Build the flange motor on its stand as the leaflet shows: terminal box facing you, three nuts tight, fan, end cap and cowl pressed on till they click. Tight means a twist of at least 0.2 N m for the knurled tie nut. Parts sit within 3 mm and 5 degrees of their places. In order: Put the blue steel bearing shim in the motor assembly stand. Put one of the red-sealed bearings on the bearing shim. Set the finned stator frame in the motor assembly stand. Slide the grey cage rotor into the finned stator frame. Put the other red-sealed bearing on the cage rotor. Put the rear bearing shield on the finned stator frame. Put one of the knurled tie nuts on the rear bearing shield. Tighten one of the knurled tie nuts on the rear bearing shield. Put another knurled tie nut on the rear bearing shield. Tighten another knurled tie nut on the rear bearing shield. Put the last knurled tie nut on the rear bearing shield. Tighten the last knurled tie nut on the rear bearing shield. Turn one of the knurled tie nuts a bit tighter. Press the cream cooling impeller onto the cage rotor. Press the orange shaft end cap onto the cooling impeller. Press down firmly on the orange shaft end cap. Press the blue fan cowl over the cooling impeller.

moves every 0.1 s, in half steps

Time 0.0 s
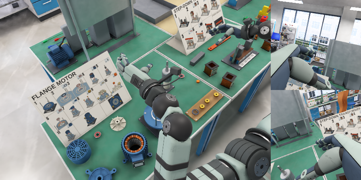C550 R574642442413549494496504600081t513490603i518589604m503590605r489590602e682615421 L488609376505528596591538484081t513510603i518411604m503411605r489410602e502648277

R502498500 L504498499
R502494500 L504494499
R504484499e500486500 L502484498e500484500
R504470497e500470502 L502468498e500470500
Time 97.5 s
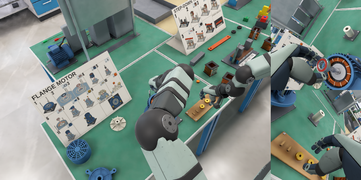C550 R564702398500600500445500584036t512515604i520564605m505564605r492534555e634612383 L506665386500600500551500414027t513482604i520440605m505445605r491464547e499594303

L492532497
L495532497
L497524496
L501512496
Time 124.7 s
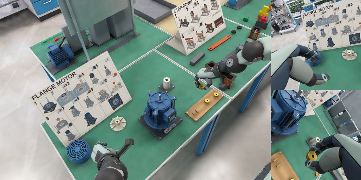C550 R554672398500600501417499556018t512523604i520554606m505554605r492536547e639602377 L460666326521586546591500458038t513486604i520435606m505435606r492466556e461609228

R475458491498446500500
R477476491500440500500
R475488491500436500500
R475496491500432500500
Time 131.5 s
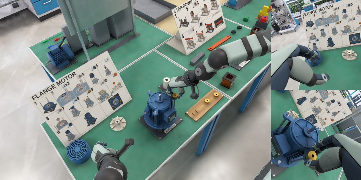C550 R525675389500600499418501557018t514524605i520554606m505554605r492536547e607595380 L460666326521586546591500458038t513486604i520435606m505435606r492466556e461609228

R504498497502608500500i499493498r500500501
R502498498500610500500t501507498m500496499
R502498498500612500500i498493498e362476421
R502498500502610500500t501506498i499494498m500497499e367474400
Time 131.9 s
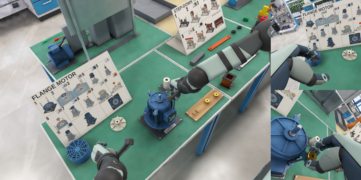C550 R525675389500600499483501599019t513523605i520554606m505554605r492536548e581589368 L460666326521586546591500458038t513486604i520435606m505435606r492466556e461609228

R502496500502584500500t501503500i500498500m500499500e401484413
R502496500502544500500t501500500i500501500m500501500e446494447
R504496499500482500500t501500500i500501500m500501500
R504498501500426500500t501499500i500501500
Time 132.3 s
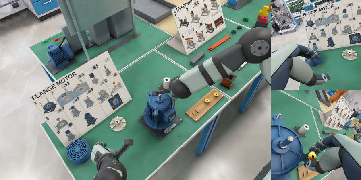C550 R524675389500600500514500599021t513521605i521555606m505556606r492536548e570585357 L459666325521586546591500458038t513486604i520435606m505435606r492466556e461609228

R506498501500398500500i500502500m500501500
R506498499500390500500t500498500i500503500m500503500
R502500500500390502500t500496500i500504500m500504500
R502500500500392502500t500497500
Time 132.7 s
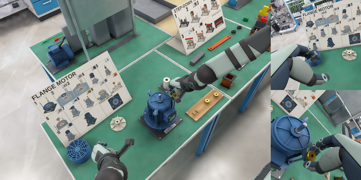C550 R525675389501600500442501581026t514519605i521558606m505558606r492536548e590581366 L460666325521586546591500458038t513486604i520435606m505435606r492466556e461609228

R502498502500392502500t500499500i500503500r500499502
R502498502500388500500t499501500i500501500r500499504e579540545
R502498502500386500500r500498505
R502500500500386502500r500499505
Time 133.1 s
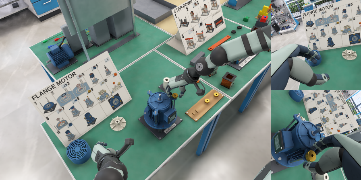C550 R525675389501600500401501515029t513518605i521560606m505560606r492535551e606587375 L460666326521586546591500458038t513486604i520435606m505435606r492466556e461609228

R502500500500388502500
R502500500500388500500t500501500r500500502
R502500498500388500500
R501500496500388500500r500500501
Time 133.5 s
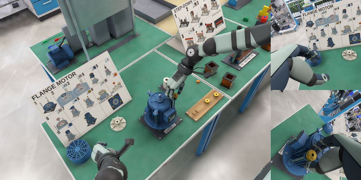C550 R525675390500600501422500438028t513519605i521560606m505560606r492534555e598593377 L460666326521586546591500458038t513486604i520435606m505435606r492466556e461609228

R501498496500388500500
R504498497500388498500
R503500495500388498500
R503500495500390498500t500502500i499497500m500498500
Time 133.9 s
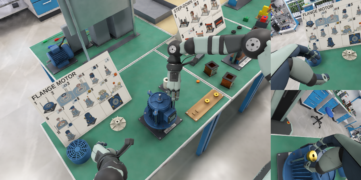C550 R524675390499600500492500400028t513519605i521560606m505560606r492534555e579602374 L460666326521586546591500458038t513486604i520435606m505435606r492466556e461609228

R504498497500416498500t500506500i499493500m500495500e434540473
R504498497500450500500m500494500
R506498497500478500500t500504499i500497499m500498499
Rt500508497i499495498m500497498r500500498
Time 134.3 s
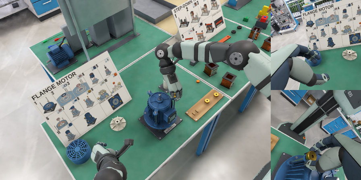C550 R524675389500600500535500406020t513523605i520555606m505556606r492534555e570607370 L459666325521586546591500458038t513486604i520435606m505435606r492466556e461609228

Rt500512496i499494498m500496498
Rt501514496i499494498m500495498r500500497
R504498497500502500500i499493498
R504498499500534500500r500500498
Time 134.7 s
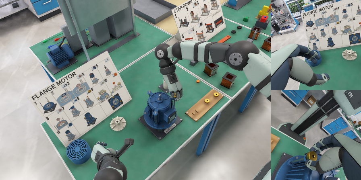C550 R524675389500600500535500406018t513524604i520555605m506556605r492534552e570607370 L459666326521586546591500458038t513486604i520435606m505435606r492466556e461609228

R504498499500578500500r500500498
R504498499500604502500r500500498
R504498499500610502500r500500498
R504498501500612502500m499494498r500500498
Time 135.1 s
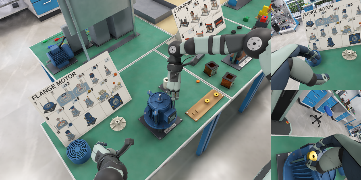C550 R525675389500600500470500405018t512524604i520555605m506556605r492534550e584599376 L460666326521586546591500458038t513486604i520435606m505435606r492466556e461609228

R502498502500612500500
R502498502500612500500t503512496r500501498
R502498502500612502500e579480505
R502498502500612502500
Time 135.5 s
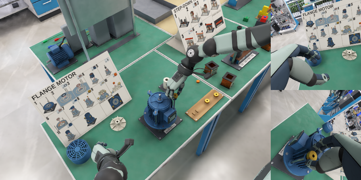C550 R525675389500600500410500457018t513525604i520555605m505556605r492535548e603592378 L460666325521586546591500458038t513486604i520435606m505435606r492466556e461609228

R502498502500612502500
R502498502500612500500t501512497r500501499
R500496502500612500500
R500496502500610500500
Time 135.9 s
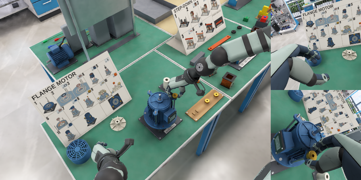C550 R525675389501600499407501536018t514525604i520556606m505555605r492536547e605587375 L460666325521586546591500458038t513486604i520435606m505435606r492466556e461609228

R500498502502608502500
R500498502502608502500
R502498502500610500500e386496450
R502498502500612500500t500514496m500497499
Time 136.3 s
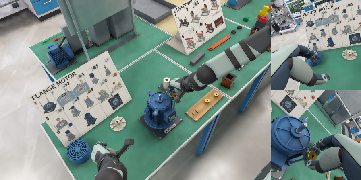C550 R525675389500600500460500591018t514524605i520555605m505554605r492536547e585582365 L459666325521586546591500458038t513486604i520435606m505435606r492466556e461609228

R502498502500612500500t500513496i499494498
R504496501500590500500t500507498i500497499m500498499
R504494501500556500500t501500500i500501500m500499500
R504494501500498500500m500500499
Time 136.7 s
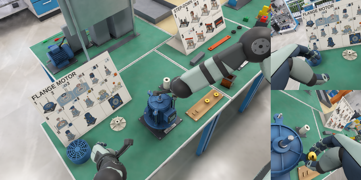C550 R524675389500600500521500598020t511522605i520554605m505555605r492536547e569587357 L459666326521586546591500458038t513486604i520435606m505435606r492466556e461609228

R504496501500438500500t502500500i500502500m500501500
R506498501500400500500t502500500i500502500
R506498499500390500500t500500499i500503500m500502500
R504500499498388500500t500499499i500503500m500502500
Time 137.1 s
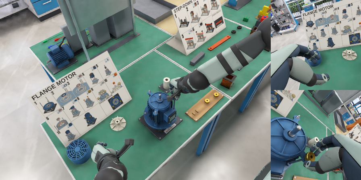C550 R525675389500600500472500596023t514520605i520556605m505556605r492536547e584581363 L460666325521586546591500458038t513486604i520435606m505435606r492466556e461609228

R502502500498388500500
R502500500500388500500
R502498500500386502500t499499500m500501500r500499504
R502498500498386502500r500498505
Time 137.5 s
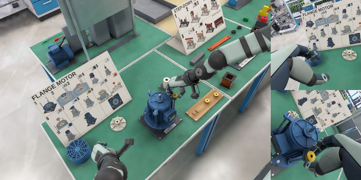C550 R524675389501600500407501537026t514520604i520559605m505558605r492536548e604585373 L460666326521586546591500458038t513486604i520435606m505435606r492466556e461609228

R504500499498386502500m500501500r500498506
R502500500500386502500r500499505
R502500500500386500500
R502500498500388500500
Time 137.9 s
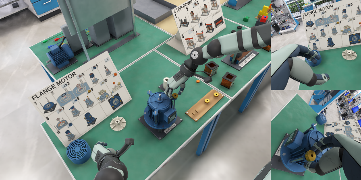C550 R525675389500600500410500457027t513519604i520559605m505559605r492534554e602591377 L460666326521586546591500458038t513486604i520435606m505435606r492466556e461609228

R502500498500388500500
R504500497500388500500
R503498495500388500500
R503498495500390498500
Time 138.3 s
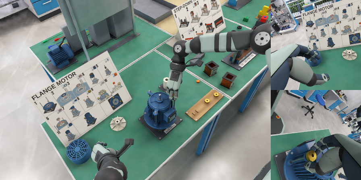C550 R524675390499600500470500405027t513519604i520559605m505559605r492534555e585599376 L460666326521586546591500458038t513486604i520435606m505435606r492466556e461609228

R503500495500390498500r500500501
R503500495500412498500t500503500i500497500m500497500
R504498497500446500500t500504500i500495500m500496500
R504498499500476500500
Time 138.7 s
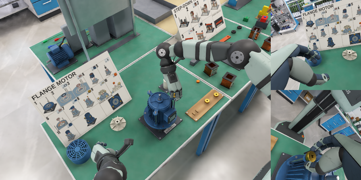C550 R524675389500600500532500405023t513521604i520557605m505557605r492534556e571607371 L459666326521586546591500458038t513486604i520435606m505435606r492466556e461609228

Rt500503500i500496500m500497500
Rt499500500i500499500m501500500
Rt500505499i499497499m500498499r500500499
Rt501511497i499494498m500495498r500500497
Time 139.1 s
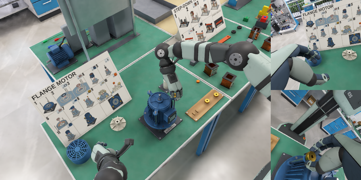C550 R524675389500600500535500406020t513523604i520555605m505556605r492534555e570608371 L460666325521586546591500458038t513486604i520435606m505435606r492466556e461609228

R504500499500528500500t501513497i499493498m500494498
R504500499500572500500t501512497
R506498501500602502500t501512497i499493498m500494498r500500498
R506498501500612502500t502512497r500500498
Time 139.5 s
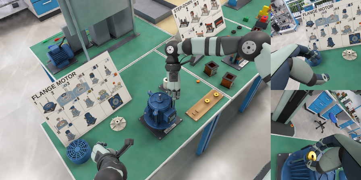C550 R524675389500600500482500402018t512524604i520555605m505555605r492534552e579602374 L460666326521586546591500458038t513486604i520435606m505435606r492466556e461609228

R504498501500614500500m499493498r500500498e594456521
R502498502500612500500
R504498501500610500500r500500498
R502498502500612502500
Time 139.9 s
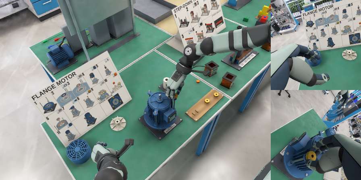C550 R525675389501600500416500446018t513525604i520555605m504555605r492534550e598593377 L460666325521586546591500458038t513486604i520435606m505435606r492466556e461609228

R502498502500612502500
R502498502500612502500i498492498r500501498
R502498502500612500500
R502498500500612500500e479474481
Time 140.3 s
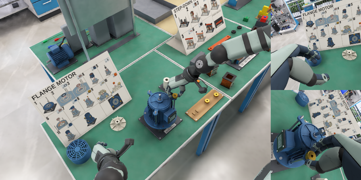C550 R525675389501600499403501524018t514524604i520555605m504554605r492535548e607587375 L460666325521586546591500458038t513486604i520435606m505435606r492466556e461609228

R502498500500612500500
R502498500500610502500r500501499
R500498500502610502500
R500498500500612500500
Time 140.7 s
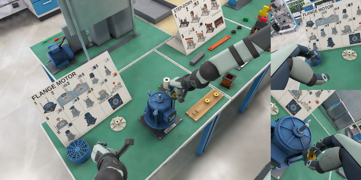C550 R525675389500600500450500587018t513524604i520555605m504554605r492536547e591582367 L460666326521586546591500458038t513486604i520435606m505435606r492466556e461609228

R502498502500612500500
R502498502500612500500i499494498m501495498
R502498502500592500500t501506498i500497499m500498499
R504496499500556500500t501500500i500501500m499500500e449516467
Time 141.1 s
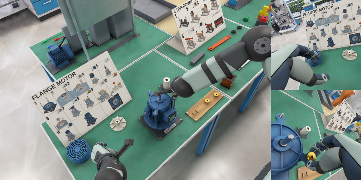C550 R524675389500600500518500598019t512523604i520554605m505554605r492536547e570585357 L459666325521586546591500458038t513486604i520435606m505435606r492466556e461609228

R504496501500498500500t501500500m499500500
R504496501500438500500t501500500i500501500m500501500
R506498501500400500500t501500500i500502500
R506498501500390502500t500499500i500503500m500502500
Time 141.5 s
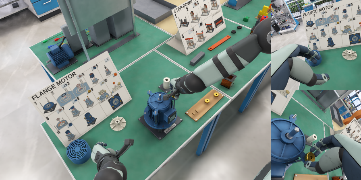C550 R524674389501600500482500598022t513521605i520556605m504555605r492536547e577581358 L459666325521586546591500458038t513486604i520435606m505435606r492466556e461609228

R504500501498388502500t500498500i500503500m500503500
R504500499498388500500
R502500500500388500500t500499500r500499502
R502500500500388500500i500501500m501501500r500499504
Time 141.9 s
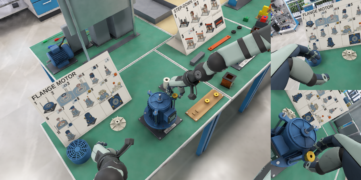C550 R525675389501600500411501546027t513519605i520558605m504558605r492535548e599581370 L460666326521586546591500458038t513486604i520435606m505435606r492466556e461609228

R502500500500386502500r500499505
R502498500498386502500r500499505
R502498502498386502500r500499505
R502500500500386500500
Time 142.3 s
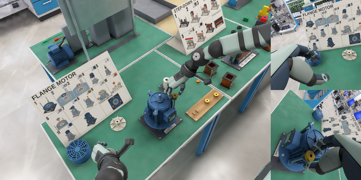C550 R525674390500600500406500466027t513519605i520559605m505559605r492534554e604588375 L460666326521586546591500458038t513486604i520435606m505435606r492466556e461609228

R504500497500388500500
R502500498500388500500
R504500497500388500500
R503500495500388500500
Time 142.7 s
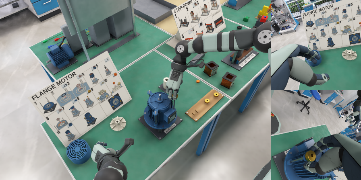C550 R524675390500600500451500413027t513519605i520559605m505559605r492534555e589596376 L460666326521586546591500458038t513486604i520435606m505435606r492466556e461609228

R503498495500388498500
R504498497500390498500t500501500e412556474
R504498497500412500500t500505500i500497500m500496500
R503498495500448500500t500506500i500495500m500499500
